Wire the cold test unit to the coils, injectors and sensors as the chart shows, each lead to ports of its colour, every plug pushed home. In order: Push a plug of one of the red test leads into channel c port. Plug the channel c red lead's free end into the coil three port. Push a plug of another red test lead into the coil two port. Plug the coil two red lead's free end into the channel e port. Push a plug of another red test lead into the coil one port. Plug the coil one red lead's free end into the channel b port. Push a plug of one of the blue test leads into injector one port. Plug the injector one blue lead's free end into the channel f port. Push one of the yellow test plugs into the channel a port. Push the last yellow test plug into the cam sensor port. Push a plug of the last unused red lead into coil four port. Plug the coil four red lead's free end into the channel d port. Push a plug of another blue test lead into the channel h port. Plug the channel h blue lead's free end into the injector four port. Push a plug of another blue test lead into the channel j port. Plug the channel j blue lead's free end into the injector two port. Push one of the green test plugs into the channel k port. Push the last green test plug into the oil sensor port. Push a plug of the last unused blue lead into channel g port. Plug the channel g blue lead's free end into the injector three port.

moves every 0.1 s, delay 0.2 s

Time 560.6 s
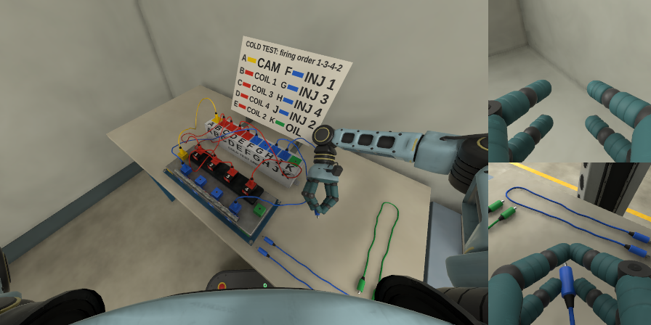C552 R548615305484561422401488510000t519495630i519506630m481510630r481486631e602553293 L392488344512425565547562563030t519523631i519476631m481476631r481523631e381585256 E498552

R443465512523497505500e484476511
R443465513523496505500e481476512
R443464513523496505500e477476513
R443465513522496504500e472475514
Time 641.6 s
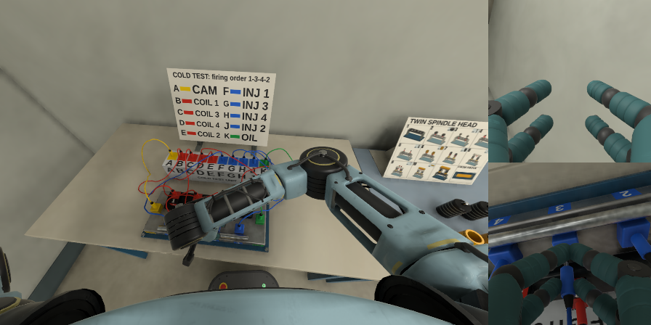C552 R471636295504596529406494534000t519495630i519506630m481510630r481486631e541577304 L393488344512425565547562563030t519523631i519476631m481476631r481523631e381585256 E498552

R501507499
hold
R501502499
hold
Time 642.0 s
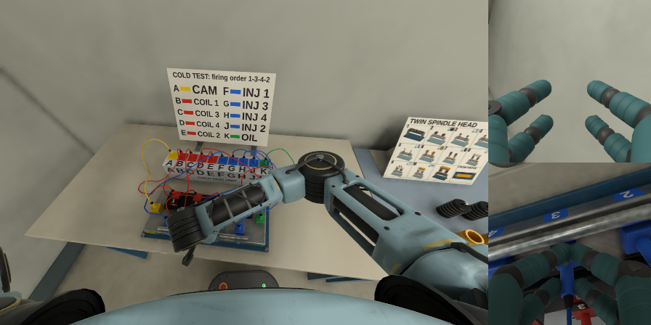C552 R471640295504596529407493537000t519495630i519506630m481510630r481486631e541578304 L393488344512425565547562563030t519523631i519476631m481476631r481523631e381585256 E498552

hold
hold
hold
R501500498499501501500
R500500496497502502500
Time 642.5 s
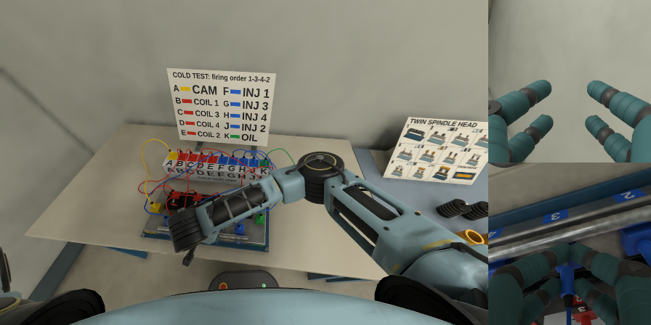C552 R471640295504596529407493536000t519495630i519506630m481510630r481486631e541578303 L393488344512425565547562563030t519523631i519476631m481476631r481523631e381585256 E498552

hold
R500500497498502501500e499499500
Re498497501
hold
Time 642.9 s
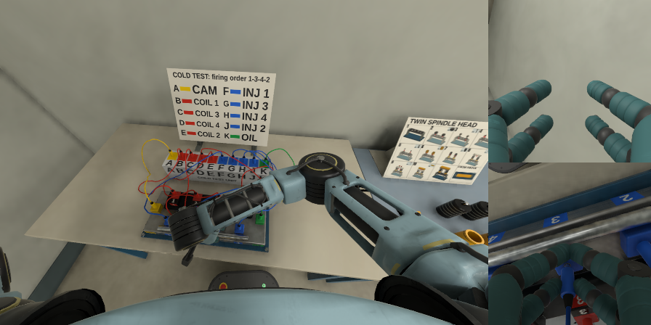C552 R471640294503596526408492538000t519495630i519506630m481510630r481486631e542578303 L393488344512425565547562563030t519523631i519476631m481476631r481523631e381585256 E498552

R501500499500500500500
hold
hold
R501501499
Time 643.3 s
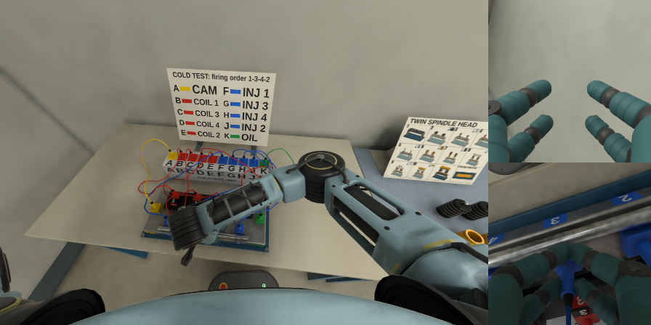C552 R471640294503596526408492539000t519495630i519506630m481510630r481486631e541578304 L392488344512425565547562563030t519523631i519476631m481476631r481523631e381585256 E498552

Rt500516491i500475484m500475485r500529484
Rt500525483i500464471m500463472r500540471
Rt500525482i500463469m500462471r500542469
R501501499t500525482
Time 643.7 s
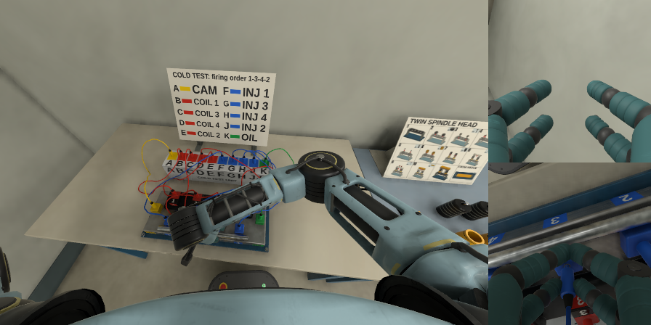C552 R471640294503596526408492539000t519496629i519506630m481510630r481486631e541578304 L392488344512425565547562563030t519523631i519476631m481476631r481523631e381585256 E498552

R501503499
R501506499
R501508499
R501511499
R501512499
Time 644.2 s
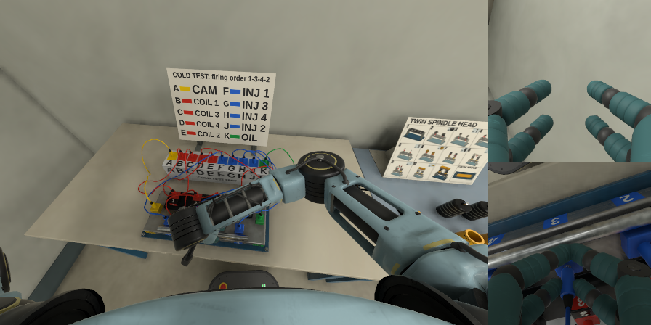C552 R471641294503596527408492539000t519496629i519506630m481509629r481487631e541578304 L392488344512425565547562563030t519523631i519476631m481476631r481523631e381585256 E498552

hold
R501508499
hold
hold
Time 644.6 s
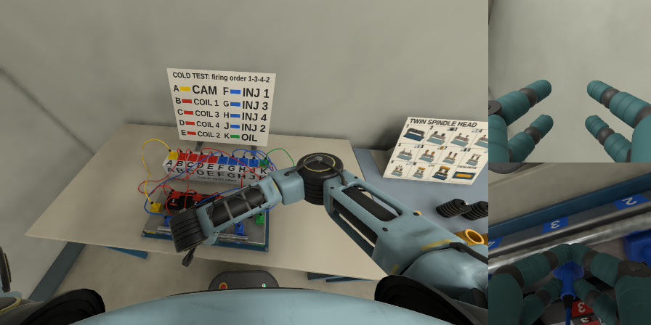C552 R471643294503596527408492539000t519496629i519506630m481510629r481487631e541579303 L392488344512425565547562563030t519523631i519476631m481476631r481523631e381585256 E498552

R501501499
R501496499
R501496500
hold
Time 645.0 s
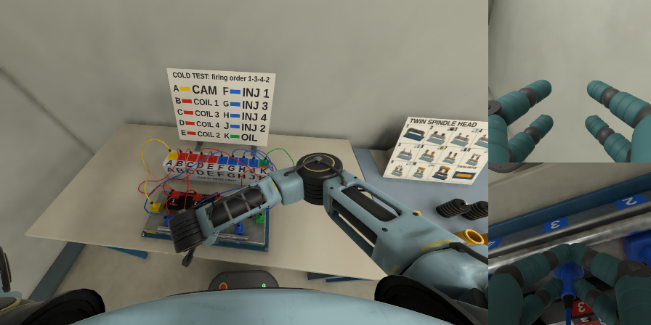C552 R471642294504596527408493539000t519496629i519506630m481510630r481487631e541578303 L392488344512425565547562563030t519523631i519476631m481476631r481523631e381585256 E498552

R501497499
hold
Rm500462471
hold
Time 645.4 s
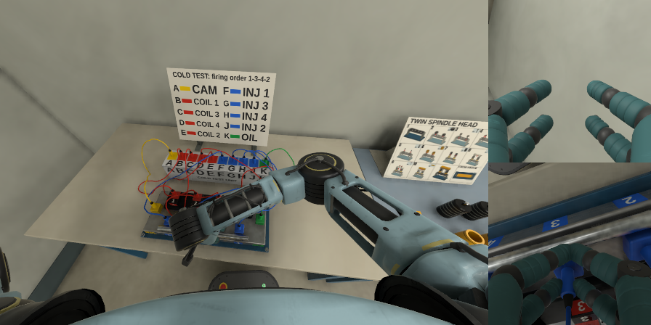C552 R471642294503597526408493539000t519496629i519506630m481510630r481487631e541579303 L393488344512425565547562563030t519523631i519476631m481476631r481523631e381585256 E498552

Rt500521486i500467474m500466475r500538474
Rt500506495i500484489m500482489r500522488
Rt500488501i500508499m500504499r500499498
Rt500481502i500518501m500513501r500491500
Ri500518503m500514502r500489501
Rm500512502r500490501
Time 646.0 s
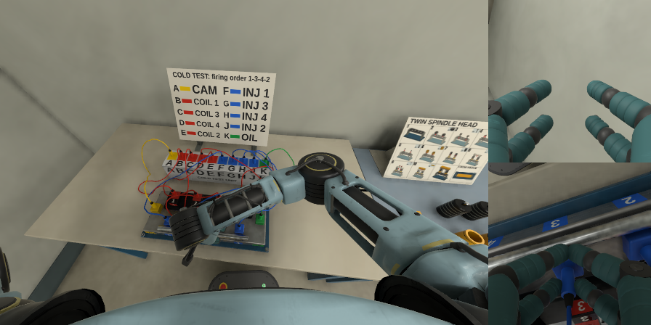C552 R471642294503597526408492539015t519483630i519514629m481516630r481482630e541578303 L393488344512425565547562563030t519523631i519476631m481476631r481523631e381585256 E498552

Rm500505501r500496501
Ri500502500m500501500
R501494498m500499500r500501500
R501483496
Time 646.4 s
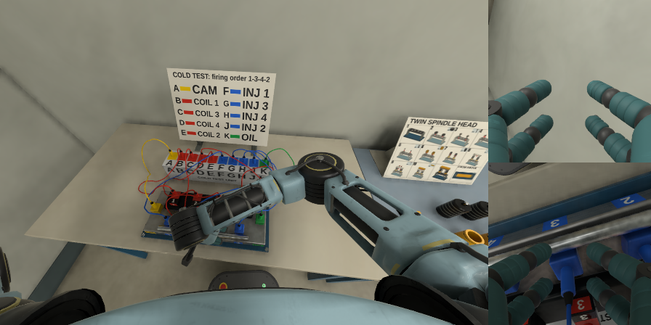C552 R471642294503596526408492539030t519477631i519523631m481524631r481476631e541578303 L393488344512425565547562563030t519523631i519476631m481476631r481523631e381585256 E498552

R501469494
R502457493
R508452493498499500500
R517453494494498500500e514475511
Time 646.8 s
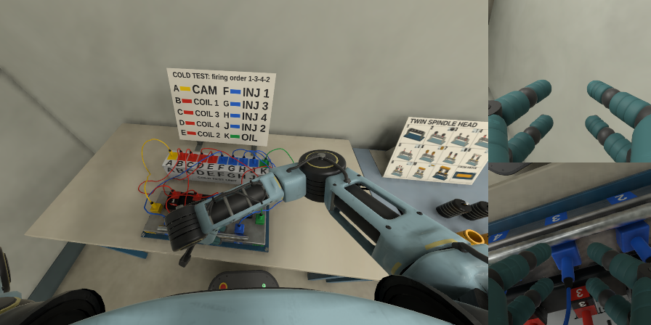C552 R471633293503596526408492539030t519477631i519523631m481523631r481476631e541576304 L393488344512425565547562563030t519523631i519476631m481476631r481523631e381585256 E498552

R531460497490498501500e531474513
R545469500486497501500e552481512
R556477502482496502500
R563483503480495502500
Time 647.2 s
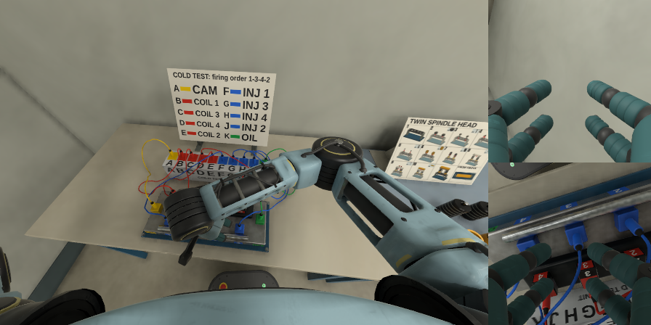C552 R479619291501599517407494537030t519477631i519523631m481523631r481477631e551569308 L393488344512425565547562563030t519523631i519476631m481476631r481523631e382585256 E498552

R566487503478495503500
R566488503478495503500
R566488503478495503500
R567489503478494503500
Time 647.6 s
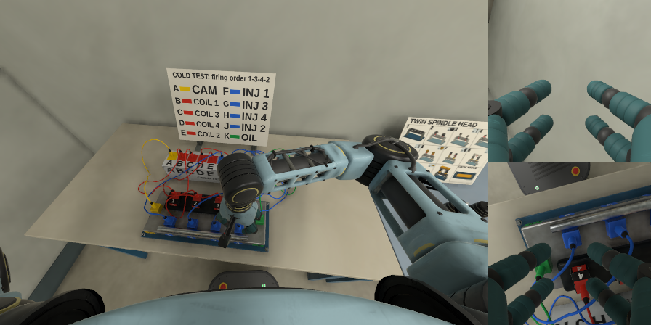C552 R500614292496600493405498532030t519477631i519523631m481523631r481477631e577569305 L392488344512425565547562563030t519523631i519476631m481476631r481523631e381585256 E498552

R567489504478495504500
R567489504478495504500
R566489504479495505500
R564490504479495505500
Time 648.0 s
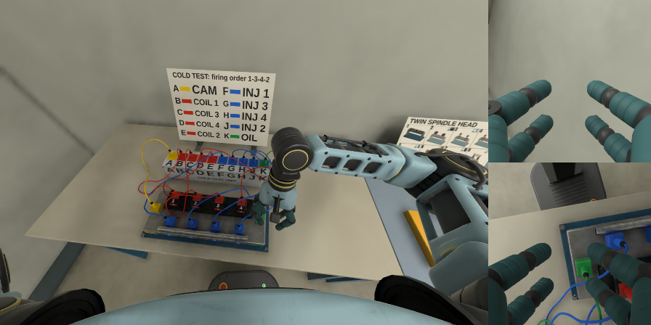C552 R522610293492595469404501527030t519477631i519523631m481523631r481477631e600568293 L392488344512425565547562563030t519523631i519476631m481476631r481523631e381585256 E498552

R558491504481496505500
R549492503484496504500
R535494501489497502500
R520497500493498501500
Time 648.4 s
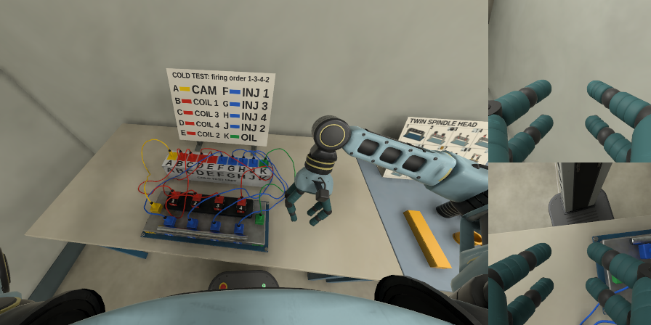C552 R541606294488585449402500522030t519477631i519523631m481523631r481477631e611565281 L392488344512425565547562563030t519523631i519476631m481476631r481523631e381585256 E498552

hold
hold
hold
hold
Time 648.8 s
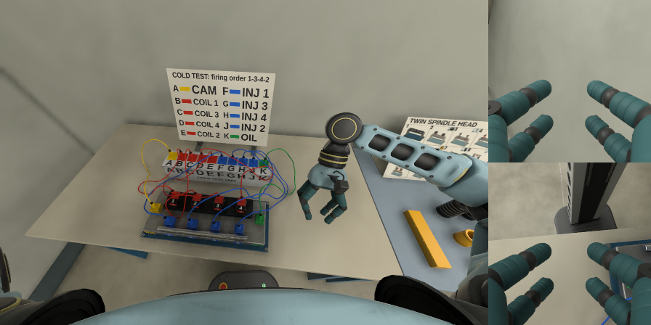C552 R546606294488582443402500520030t519477631i519523631m481523631r481477631e613565279 L392488344512425565547562563030t519523631i519476631m481476631r481523631e381585256 E498552

hold
hold
hold
hold
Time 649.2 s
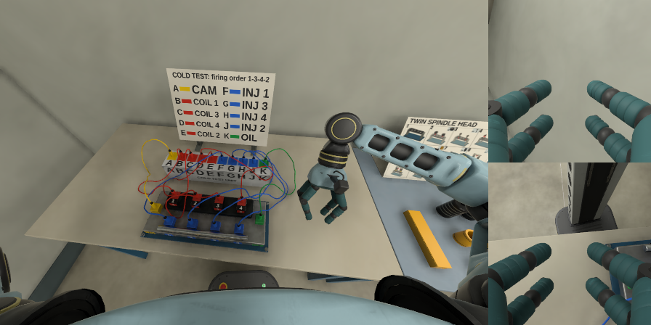C552 R546606294488582443402500520030t519477631i519523631m481523631r481477631e613565279 L392488344512425565547562563030t519523631i519476631m481476631r481523631e381585256 E498552

hold
hold
hold
hold
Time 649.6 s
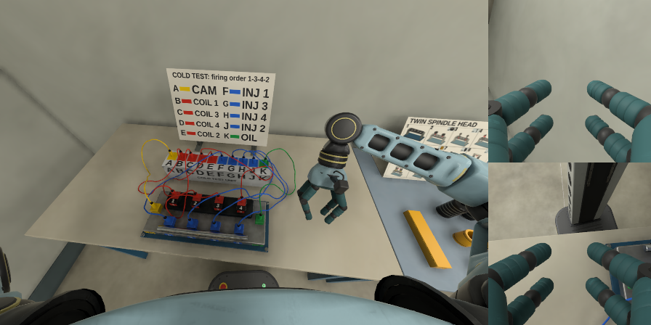C552 R546606294488582443402500520030t519477631i519523631m481523631r481477631e613565279 L392488344512425565547562563030t519523631i519476631m481476631r481523631e381585256 E498552

done
